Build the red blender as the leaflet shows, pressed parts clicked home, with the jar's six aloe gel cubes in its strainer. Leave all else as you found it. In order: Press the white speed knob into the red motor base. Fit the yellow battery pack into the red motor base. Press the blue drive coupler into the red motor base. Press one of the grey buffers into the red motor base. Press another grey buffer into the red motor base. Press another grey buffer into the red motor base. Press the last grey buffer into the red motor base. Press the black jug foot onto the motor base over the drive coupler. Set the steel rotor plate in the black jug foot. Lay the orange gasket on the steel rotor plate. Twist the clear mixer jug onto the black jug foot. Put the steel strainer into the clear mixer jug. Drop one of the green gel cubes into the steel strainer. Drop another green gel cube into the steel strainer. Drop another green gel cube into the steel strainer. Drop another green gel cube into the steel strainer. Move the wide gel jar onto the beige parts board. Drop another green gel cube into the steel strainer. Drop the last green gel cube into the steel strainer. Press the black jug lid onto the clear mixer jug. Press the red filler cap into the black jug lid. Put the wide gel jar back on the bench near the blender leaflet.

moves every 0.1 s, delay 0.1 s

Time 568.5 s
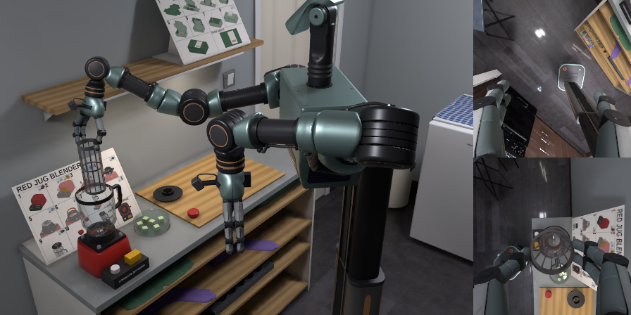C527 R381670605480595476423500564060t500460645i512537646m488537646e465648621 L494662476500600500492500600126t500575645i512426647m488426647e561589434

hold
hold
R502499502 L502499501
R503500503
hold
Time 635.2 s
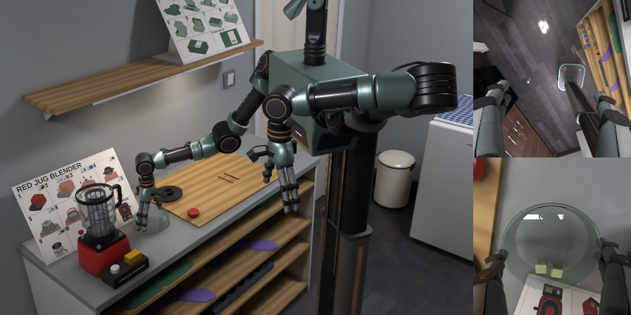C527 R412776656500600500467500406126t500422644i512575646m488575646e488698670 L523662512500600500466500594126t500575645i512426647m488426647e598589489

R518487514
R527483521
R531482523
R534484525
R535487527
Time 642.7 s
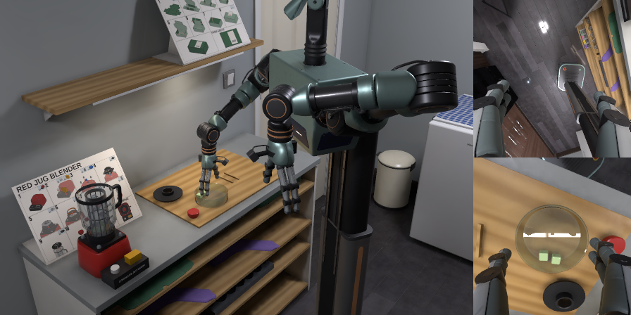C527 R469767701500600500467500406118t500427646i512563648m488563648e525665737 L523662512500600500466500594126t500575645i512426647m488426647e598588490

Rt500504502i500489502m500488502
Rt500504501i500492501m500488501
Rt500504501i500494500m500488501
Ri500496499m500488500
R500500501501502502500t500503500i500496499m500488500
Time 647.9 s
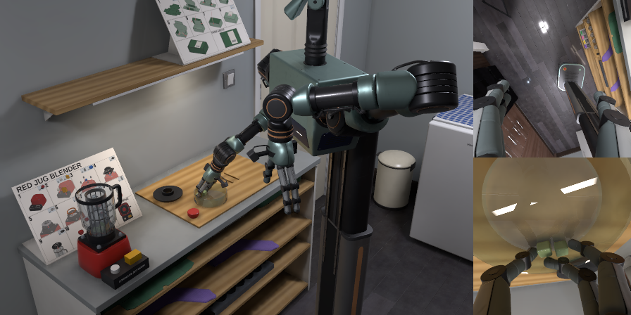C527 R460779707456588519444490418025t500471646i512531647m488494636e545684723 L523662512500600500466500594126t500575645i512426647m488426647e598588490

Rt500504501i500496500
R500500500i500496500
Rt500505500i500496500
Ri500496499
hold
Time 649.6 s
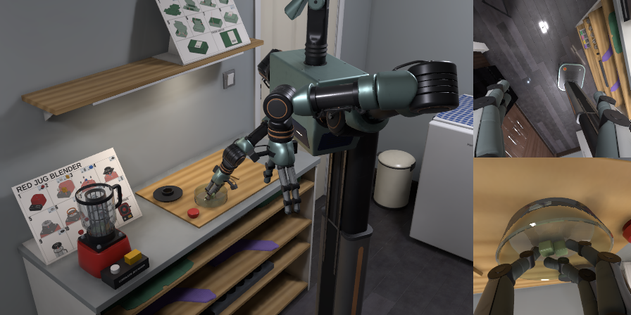C527 R469779702456588520444490418020t500474648i512528647m488494636e553684721 L523662512500600500466500594126t500575645i512426647m488426647e598588490

Ri499496499
Rt500495500i500501500
Rt500496500i500504500
Rt500497499i500504500
Rt500497499i500504500
R501500501t500496500i500501500
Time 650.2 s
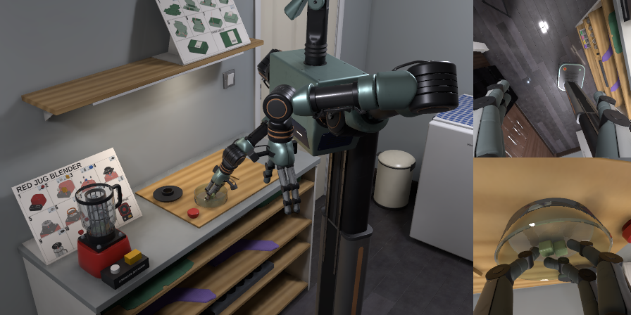C527 R469779702456588520444490418024t500472647i512532647m488494636e553684721 L523662512500600500466500594126t500575645i512426647m488426647e598588490

Rt500494500
Rt500492501i500499500
Rt500492501
Rt500492501
Rt500492500
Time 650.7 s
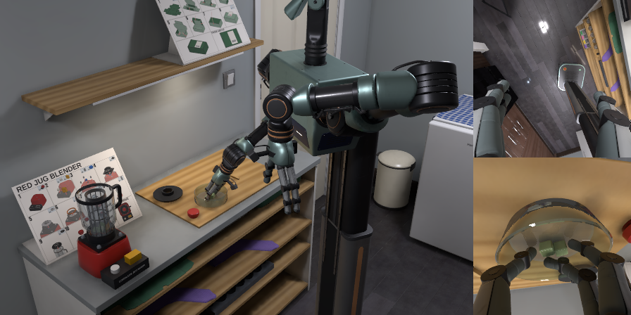C527 R469779702456588519444490418030t500466647i512532647m488494636e553684721 L523662512500600500466500594126t500575645i512426647m488426647e598588490

hold
Rt500496500
Rt500500501
Rt500504500
R499496502499497496500t500505500
R498491503499492490500t500507499
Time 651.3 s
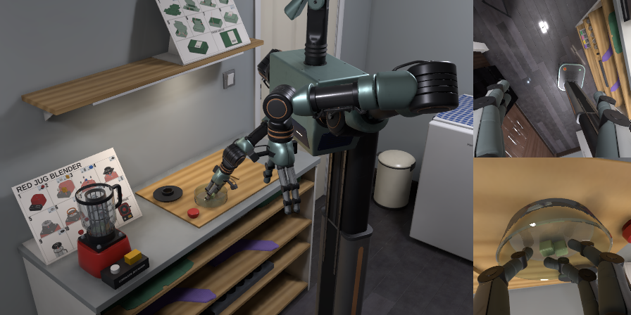C527 R469779702456588520444490418035t500461647i512532647m488494636e553684721 L523662512500600500466500594126t500575645i512426647m488426647e598588490

R497485504498486483500
R497483505497481478500
R496483505495479477500t500502499i500501500
R496483505494479478500
R497486503494484483500
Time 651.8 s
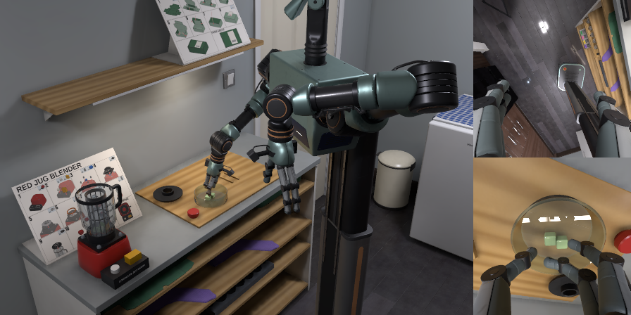C527 R468772704485599506470501405028t500469646i512532647m488494636e530668736 L523662512500600500466500594126t500575645i512426647m488426647e598588490

R499490502495489488500
R501495501497494494500
hold
hold
hold
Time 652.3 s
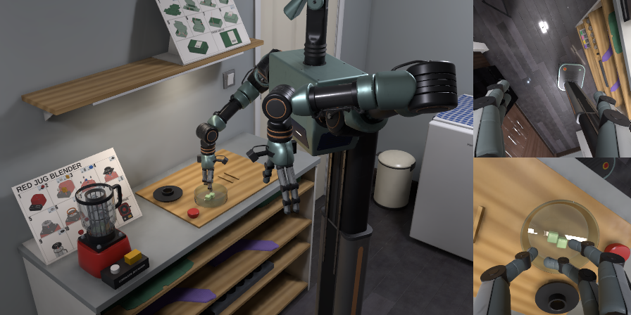C527 R468769704500600499484499401027t500469646i512533647m488494636e525665737 L523662512500600500466500594126t500575645i512426647m488426647e598588490

hold
hold
Rt500505500i500497500
hold
Rt500505500i500497500
Rt500504500i500497500
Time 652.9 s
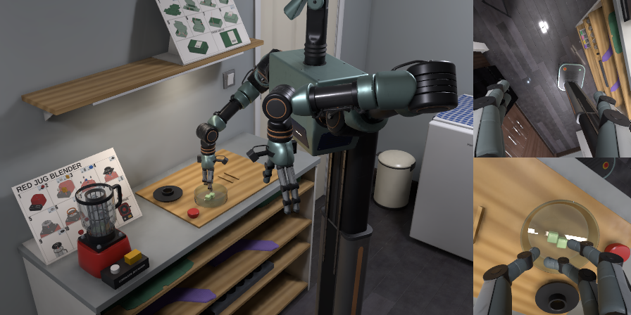C527 R468769704500600499484499401022t500473646i512531647m488494636e525665737 L523662512500600500466500594126t500575645i512426647m488426647e598588490

Ri500497500
Ri500497500
Ri500497500
Ri500497500
Ri500497500
Ri500497500
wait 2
R500500498501494499500i500499500
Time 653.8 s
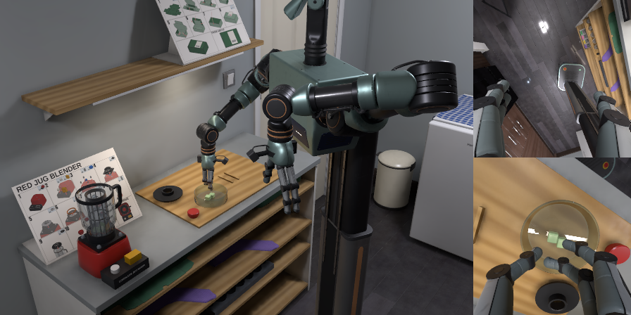C527 R468769704500600499484499401016t500476646i512524647m488494636e525665737 L523662512500600500466500594126t500575645i512426647m488426647e598588490

R499500497502487499500
R498500495503479499500
R498500494504474498500
R497500493504471497500
R497500493504470496500
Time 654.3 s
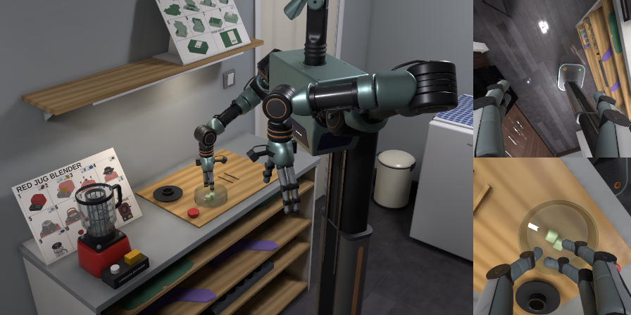C527 R467769702502600505517504402015t500476646i512523647m488494636e527672734 L523662512500600500466500594126t500575645i512426647m488426647e598588490

R497500493504470496500
R497501493504470495500
R497501493503471495500
R497503494503472495500
R498507495502477496500
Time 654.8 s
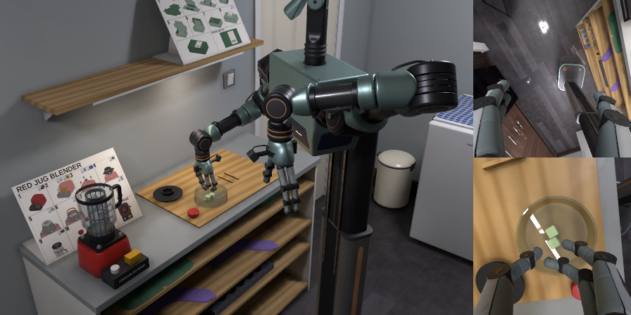C527 R465770699506599514570506429015t500476646i512523647m488494636e529686723 L523662512500600500466500594126t500575645i512426647m488426647e598588490

R499512496501484497500
R500516498501492498500
R501518500
R501517500
R501514501
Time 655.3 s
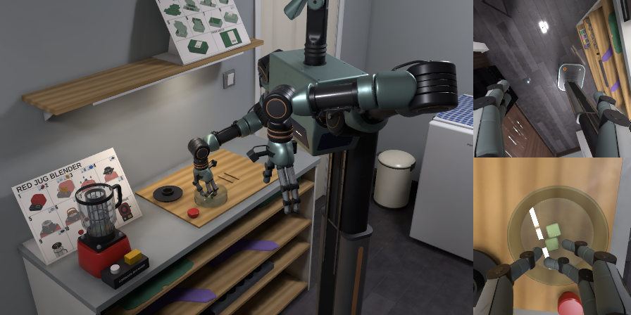C527 R464778697507598516580504440015t500476646i512523647m488494636e530693716 L523662512500600500466500594126t500575645i512426647m488426647e598588490

R501507501
R501502500
hold
hold
Rt500505500i500498501
Ri500495499
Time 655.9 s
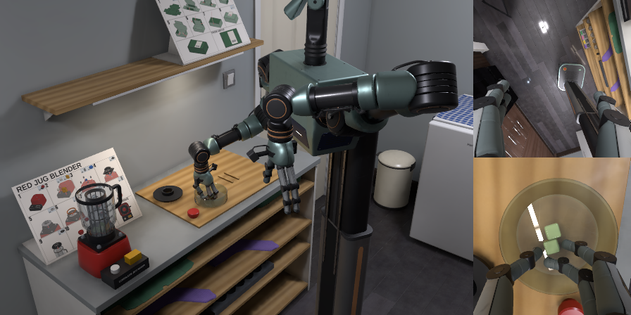C527 R464781697507598516580505440015t500476646i512523647m488494636e530695713 L523662512500600500466500594126t500575645i512426647m488426647e598588490

hold
Rt500504500i500496499
hold
hold
hold
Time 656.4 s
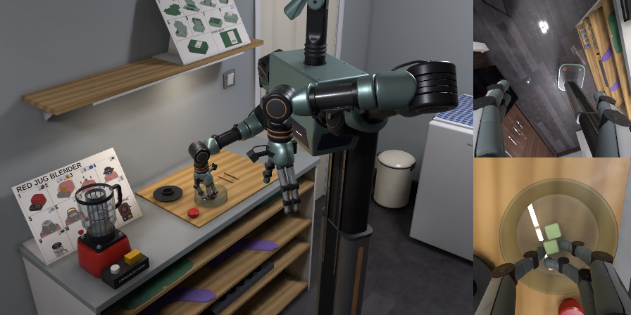C527 R464781697507598516580505440007t500482646i512518646m488494636e530695713 L523662512500600500466500594126t500575645i512426647m488426647e598588490

hold
hold
Rt500504500i500495498
Rt500506498
Rt500506498i500495498
Ri500495498
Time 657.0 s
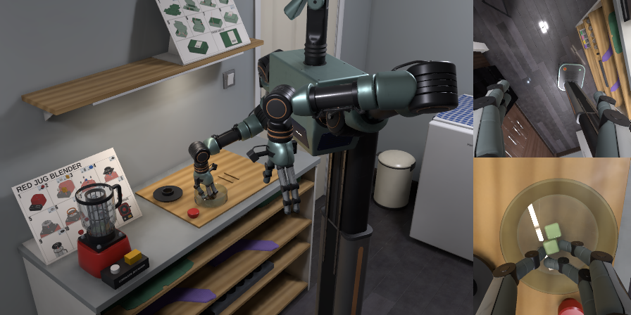C527 R464780697507598516580505440005t500484646i512517645m488494636e530695713 L523662512500600500466500594126t500575645i512426647m488426647e598588490

hold
hold
hold
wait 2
R499488500
R496476497499500501500
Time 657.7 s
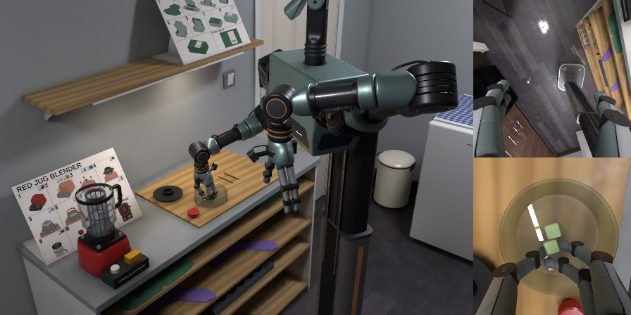C527 R464781697507598516580505440004t500485646i512517645m488494636e530695713 L523662512500600500466500594126t500575645i512426647m488426647e598588490

R487471491498502503500
R478472485497505505500
R473472481497506506500
R472472479496505506500
R472473479496505505500
